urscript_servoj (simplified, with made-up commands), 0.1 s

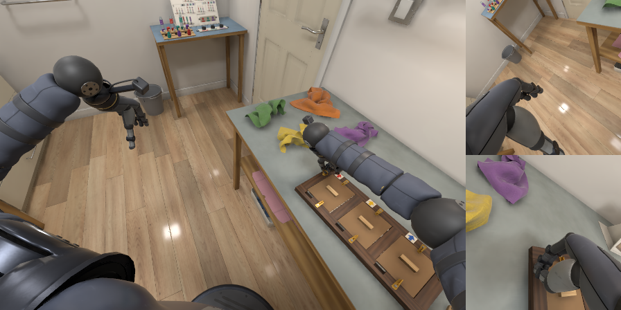R joints 67 13 -81 64 35 -99 114, 641 -144 42, 0 0 -100, 42 -91 0, 0, tips 22 46 121, 23 53 124, 9 52 124, -10 43 56, -22 41 51. L joints 1 74 16 123 63 -95 48, 423 436 227, -14 -6 -99, -90 -40 15, 96, tips 15 12 123, 21 -106 124, 4 -106 125, -13 -107 122, -28 -104 102. Torso joints 663. Base. Camera 123 27 611, 62 23 -75, 35 -94 0
right: servoj([1.1717, 0.2273, -1.4084, 1.1123, 0.6082, -1.7350, 1.9945])
right: rq_move(255)
right: set_thumb([0.022, 0.046, 0.121])
right: set_index([0.023, 0.053, 0.124])
right: set_middle([0.009, 0.052, 0.124])
right: set_ring([-0.010, 0.043, 0.056])
right: set_little([-0.022, 0.041, 0.051])
left: servoj([0.0235, 1.2899, 0.2753, 2.1409, 1.0923, -1.6571, 0.8348])
left: rq_move(0)
left: set_thumb([0.015, 0.012, 0.123])
left: set_index([0.021, -0.106, 0.124])
left: set_middle([0.004, -0.106, 0.125])
left: set_ring([-0.013, -0.107, 0.122])
left: set_little([-0.028, -0.104, 0.102])
set_torso([0.663])
set_base([0.000, 0.000, 0.0000])

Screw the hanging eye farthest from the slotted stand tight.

right: servoj([1.1709, 0.2275, -1.4083, 1.1177, 0.6091, -1.7401, 1.9975])
right: set_thumb([0.018, 0.060, 0.115])
right: set_index([0.021, 0.045, 0.121])
right: set_middle([0.006, 0.043, 0.120])
right: set_ring([-0.010, 0.042, 0.056])
right: set_little([-0.021, 0.041, 0.052])
left: servoj([0.0160, 1.2850, 0.2873, 2.1435, 1.0909, -1.6614, 0.8316])
set_base([0.000, 0.000, 0.0002])
